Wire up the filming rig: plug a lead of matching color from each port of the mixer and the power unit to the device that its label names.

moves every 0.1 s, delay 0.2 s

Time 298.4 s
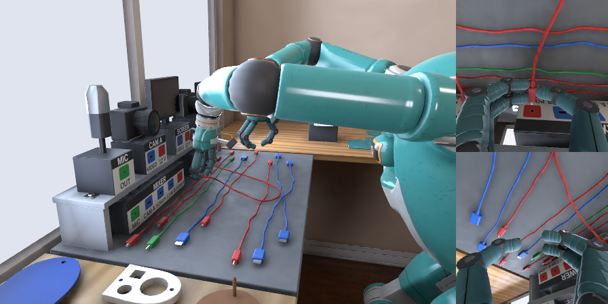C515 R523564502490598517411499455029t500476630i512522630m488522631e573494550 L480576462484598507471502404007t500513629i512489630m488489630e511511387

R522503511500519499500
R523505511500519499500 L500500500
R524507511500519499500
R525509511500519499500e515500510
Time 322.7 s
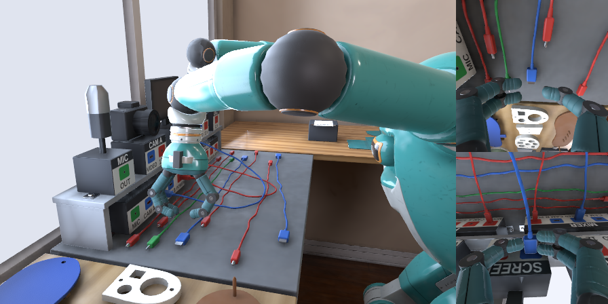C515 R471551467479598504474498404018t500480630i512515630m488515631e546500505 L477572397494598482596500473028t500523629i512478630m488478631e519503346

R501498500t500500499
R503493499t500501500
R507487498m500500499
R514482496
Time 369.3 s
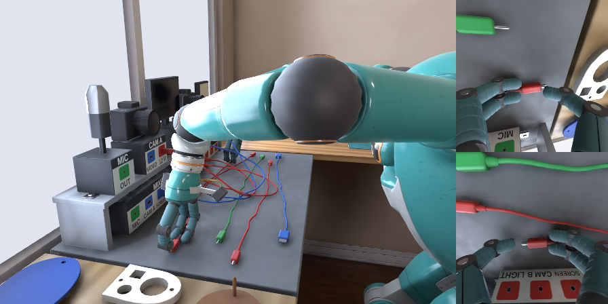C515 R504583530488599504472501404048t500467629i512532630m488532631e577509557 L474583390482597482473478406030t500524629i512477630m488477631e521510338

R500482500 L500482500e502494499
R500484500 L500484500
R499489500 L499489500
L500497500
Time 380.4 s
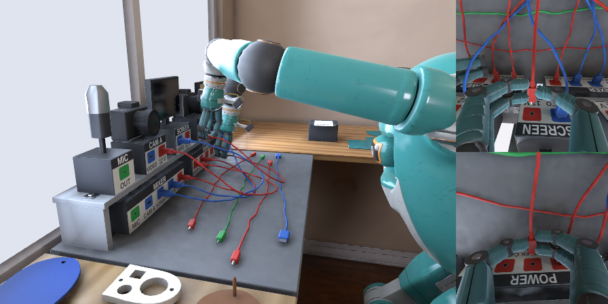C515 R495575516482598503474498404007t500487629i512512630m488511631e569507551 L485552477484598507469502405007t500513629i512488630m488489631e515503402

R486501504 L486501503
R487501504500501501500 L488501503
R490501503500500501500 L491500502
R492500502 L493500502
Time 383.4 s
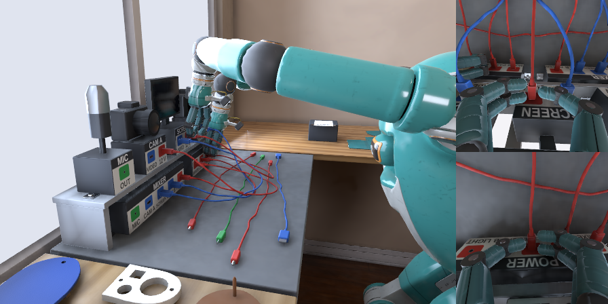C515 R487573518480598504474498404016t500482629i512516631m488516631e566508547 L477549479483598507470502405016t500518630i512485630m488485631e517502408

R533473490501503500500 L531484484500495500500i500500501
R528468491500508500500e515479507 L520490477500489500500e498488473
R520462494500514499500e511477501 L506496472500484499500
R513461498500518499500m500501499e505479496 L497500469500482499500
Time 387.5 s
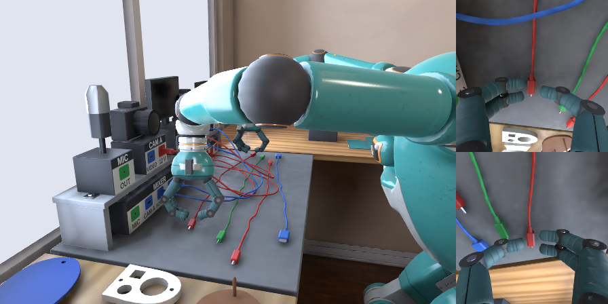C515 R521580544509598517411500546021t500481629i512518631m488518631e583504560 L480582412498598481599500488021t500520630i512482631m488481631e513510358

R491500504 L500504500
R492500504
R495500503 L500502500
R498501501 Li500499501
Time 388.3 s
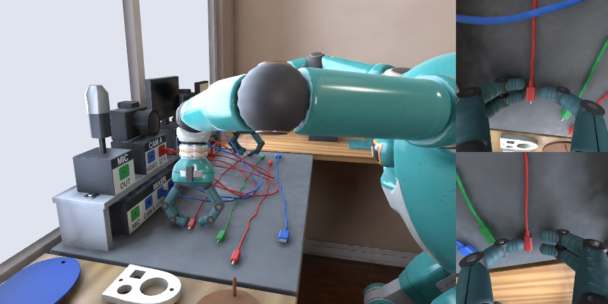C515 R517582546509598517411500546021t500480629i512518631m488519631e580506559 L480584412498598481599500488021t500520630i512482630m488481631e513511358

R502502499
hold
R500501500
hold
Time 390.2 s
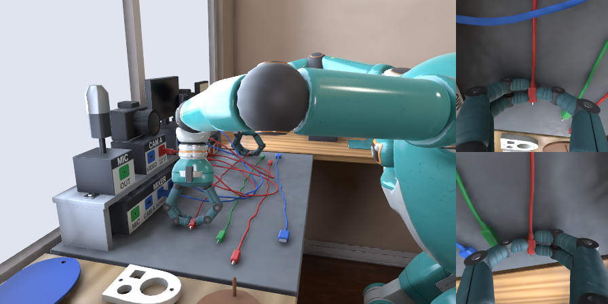C515 R519584545509598517412500547007t500486629i512511630m488511630e581506559 L480585412498598481599500488008t500513629i512489629m488489630e513512359

R500482500t500516489i500486492m500486492e502490499 L500483500
R500483500t500517488i500486491 L500482500
R500489500m500485491 L500488500
Ri500485491
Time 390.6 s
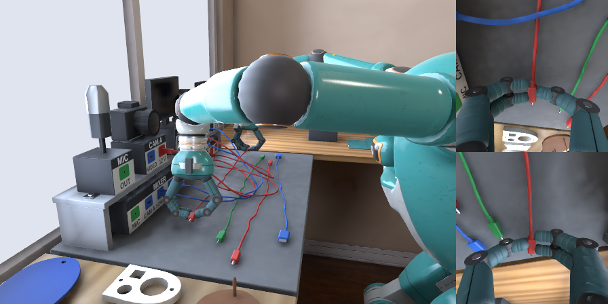C515 R519578545509598517412500547007t500487629i512511631m488511630e582503559 L480579412498598481599500488007t500513629i512489630m488489630e513509358

Rt500518487i500485490m500484491
hold
Ri500484490
Rt500519486m500483490
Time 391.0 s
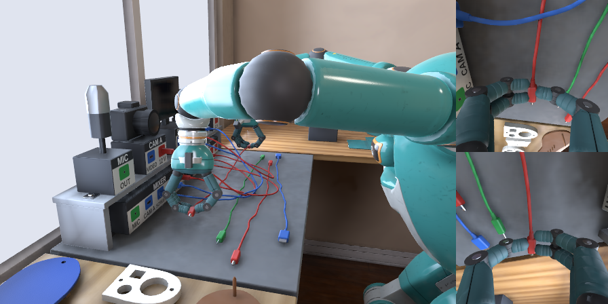C515 R519576545509598517412500547007t500487629i512511631m488511630e582502559 L480577412498598481599500488007t500513629i512489630m488489630e513508358

Ri500483489
hold
Rt500520485m500483489
Rm500482489
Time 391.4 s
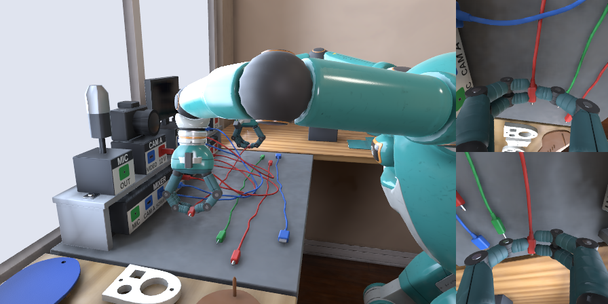C515 R519576545509598517412500547007t500487629i512511631m488511630e582502559 L480577412498598481599500488007t500513629i512489630m488489630e513508358

Rt500521484i500482488
hold
R500499500 L500499500
R500491500 L500490501
R501480499 L502479501
R510470496 L511469498
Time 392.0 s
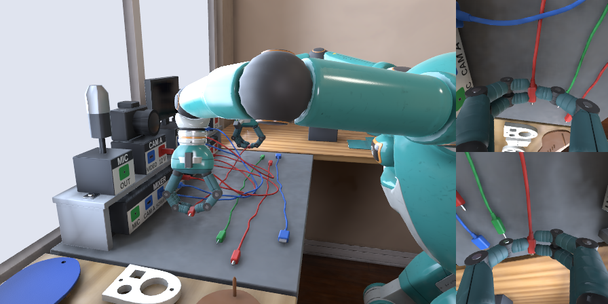C515 R519576545509598517412500547007t500487629i512511631m488511631e582502559 L480577412498598481599500488007t500513629i512489630m488489630e513508358

R522465492 L524463494
R536470489 L537467491
R545478487 L546478489e514484475
R549484486 L550484487e515485475
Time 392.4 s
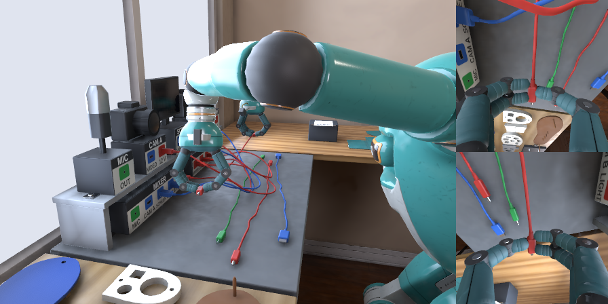C515 R525563542509598517412500547007t500487629i512511631m488511631e587498560 L487563411497598481599500488007t500513629i512489630m488489630e515503355

R549485485 L550485487500500499500t500480485i500518488e515487477
R541486483500495499500 L544486492500505499500
R530489482500489499500 L535489498500510499500
R514492483500485499500 L520492504500514499500
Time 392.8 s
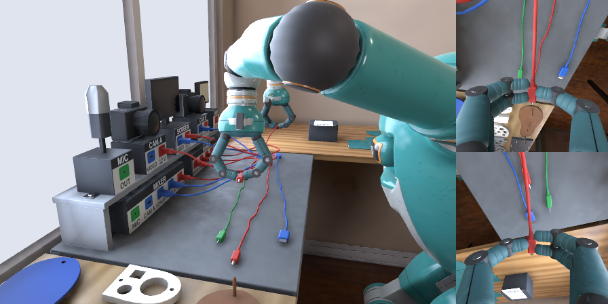C515 R545556536508598517411499546007t500487629i512511631m488511631e602494565 L507556406497598481599500487007t500513629i512489630m488489630e521496345

R499495485499483499500e495494497 L506495509500517499500
R491497487499481499500e490493495 L498497511500518499500
R490497487500481500500 L496497511500518500500
R491497487500481500500 L497497511500518500500
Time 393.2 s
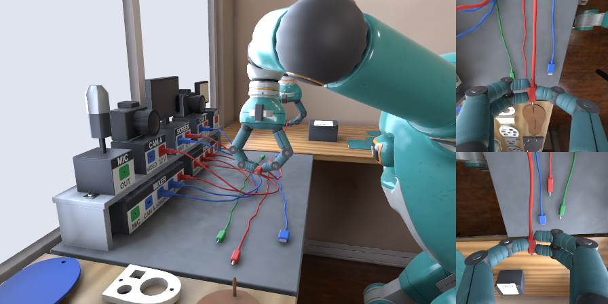C515 R549553529505598519403500525007t500487629i512511631m488511631e605493565 L514553408493598482594500465007t500513629i512489630m488489630e523494344

R490497487499481500500 L498497512500518500500
R490497488499482500500 L497497512500518500500
R490497488500482500500 L497497511500518500500
R491497488500481501500 L497497510500518500500
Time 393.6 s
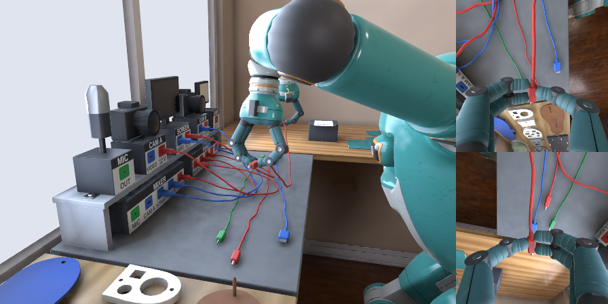C515 R545551523499598519400500496007t500487629i512511631m488511631e600491564 L513552413489598484581500441007t500513629i512489630m488489630e521494347

R491497487500481501500 L497497511500518500500
R491497487500482500500 L497497512501518500500
R490497488499482500500 L497497511501517500500
R490498488499481500500 L497497510500517500500e499497505
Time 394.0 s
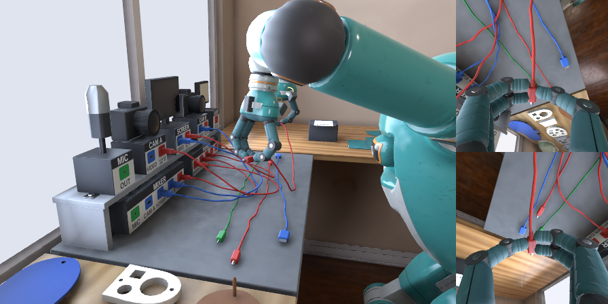C515 R541550518493598519405499469007t500487629i512511631m488511631e596491562 L512550417485598488562500422007t500513629i512489630m488489630e520495350

R491497488500481500500 L497496511500518500500
R491497488500482500500 L497496511500518500500
R490497488500482501500e493497495 L497497510500518500500
R490497487500481501500e493497495 L497497511500518501500
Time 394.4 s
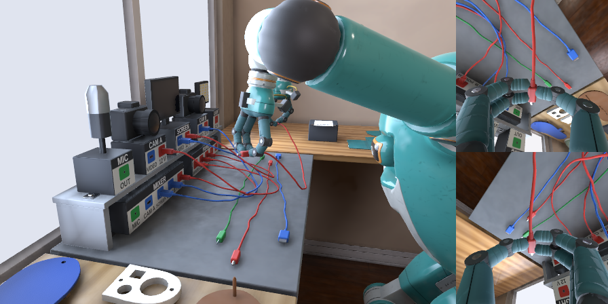C515 R537549513489598516417500444007t500487629i512511631m488511631e592491560 L510549422483598493539500408007t500513629i512489630m488489630e519494352

R491496488500481500500e493499496 L497497511500518501500
R491497488499481500500e493500496 L497497511500518500500
R490498488499482500500e493498495 L497497511500517500500
R490497488500482500500e492499495 L497497511500517500500
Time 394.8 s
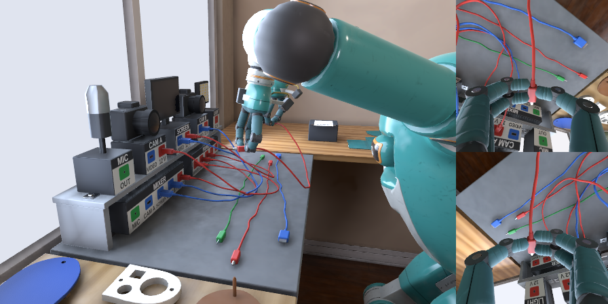C515 R532547507484598512436500423007t500487629i512511631m488511631e589490558 L509548427481598497513500401007t500513629i512489630m488489630e518495354

R491497487500481500500 L497497510500518500500
R492497489500483500500 L497497510500517500500
R492498491500485501500 L497498509500514500500t500480486i500518487m500518490
R494498493500489501500 L498498507500510500500
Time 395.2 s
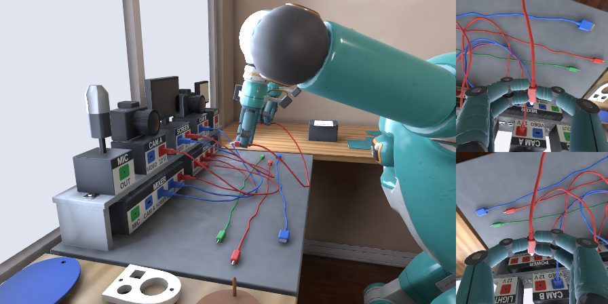C515 R528546502482598507460499408007t500487629i512511631m488511631e585490556 L508546432481598502487500401007t500513629i512489630m488489630e517495356

R496498495500492500500 L499498504500507500500
R498499497 L500499502501504500500
hold
L500500500500500500500
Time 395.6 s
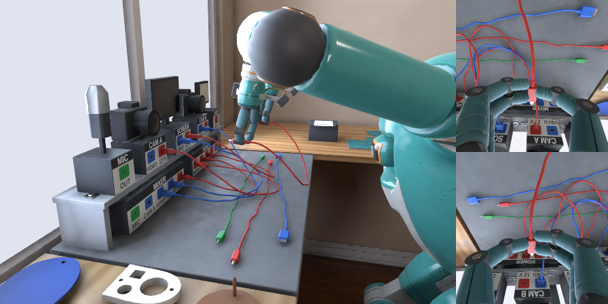C515 R526545499480598505475500403007t500487629i512511631m488511631e583490555 L507545434482598505473500404007t500513629i512489630m488489631e516496358

hold
hold
hold
B501498500
B505492500
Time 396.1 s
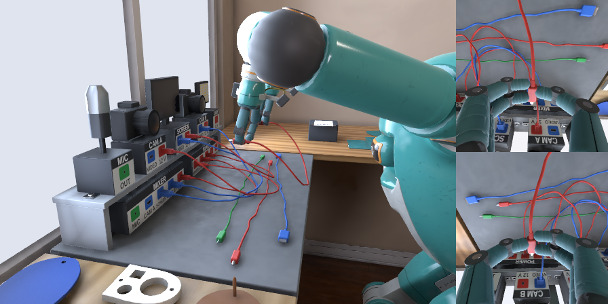C515 R525545499481598505475500403007t500487629i512511631m488511631e583490555 L507546435482598505472500404007t500513629i512489630m488489631e516496358

B510484500
B515476500
B518471500
B519470500
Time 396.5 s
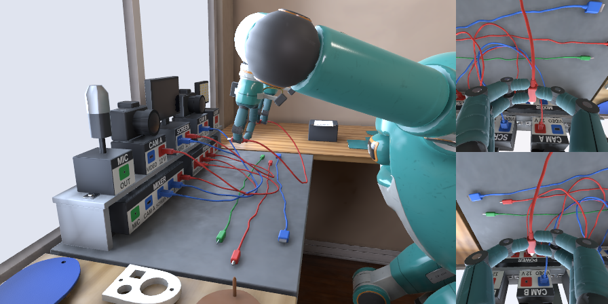C515 R524545504480598505475500403007t500487629i512511631m488511631e582490559 L506545439482598506472500404007t500513629i512489630m488489631e515496361

B517472500
B514477500
B510483500
B505492500
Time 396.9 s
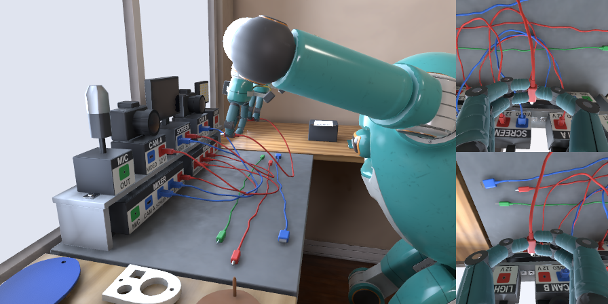C515 R520546519481598505475499403007t500487629i512511631m488511631e578490573 L502546454482598505472500404007t500513629i512489630m488489631e511496375

hold
hold
hold
hold
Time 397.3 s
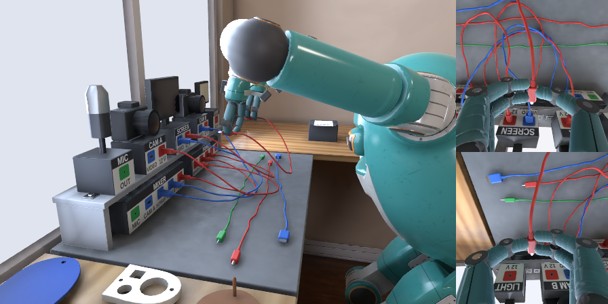C515 R519545522481598505475499403007t500487629i512511631m488511631e576490578 L501546457482598505472500404007t500513629i512489630m488489631e510496381

hold
hold
hold
hold
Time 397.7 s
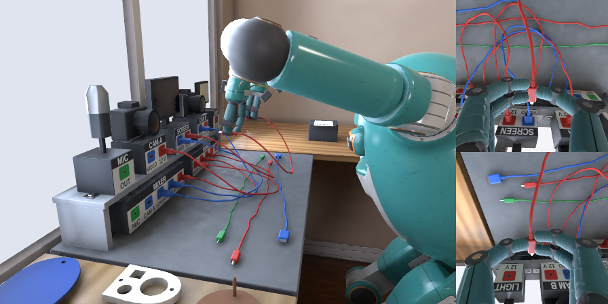C515 R519546522481598505475500403007t500487629i512511631m488511631e576490578 L501546457482598505472500404007t500513629i512489630m488489631e510496380

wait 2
R497509501 L499500500
R492519503t500520485i500482487m500481487 L498500500
R487529505 L497500500
R482533506 L497500500
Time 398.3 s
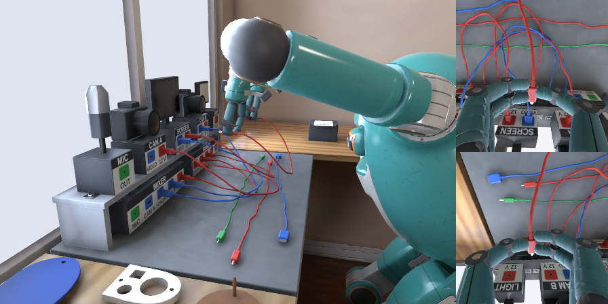C515 R518548522480598505475500403007t500487629i512511630m488511631e575492578 L500545457482598505472500404007t500513629i512489630m488489631e510496380

R478534507
R476531507499499501500 L499500500500501500500
R477526507e490511496
R479523506
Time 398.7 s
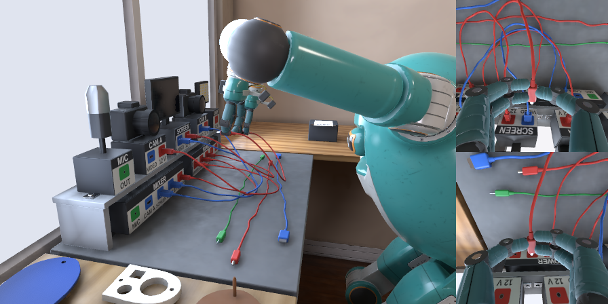C515 R511560525481598505474500403007t500487630i512511630m488511631e572498578 L500546457482598505472500404007t500513629i512489630m488489631e510496380

R481520505 L500500500
R485519504
R489515504
R492511502
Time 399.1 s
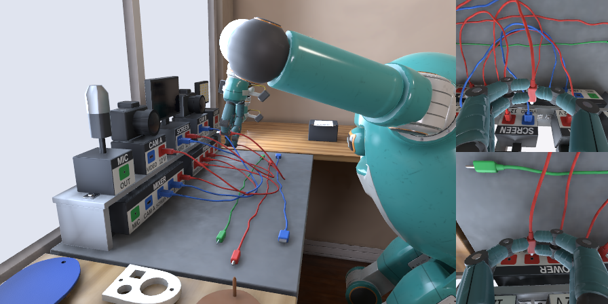C515 R502571527480598504475499403007t500487630i512511630m488511631e567503576 L499546457482598505472500404007t500513629i512489630m488489631e510496380

R496506501
hold
hold
hold
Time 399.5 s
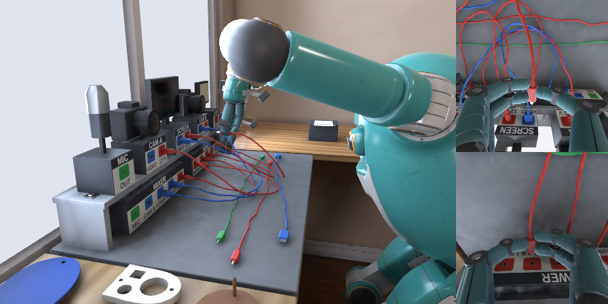C515 R498576529480598504475499403007t500487630i512511630m488511631e565506575 L499546457482598505472500404007t500513629i512489630m488489631e510496380

hold
R493500501501501501500
R487501503501501502500
R486501503500501502500
R488501503500501502500
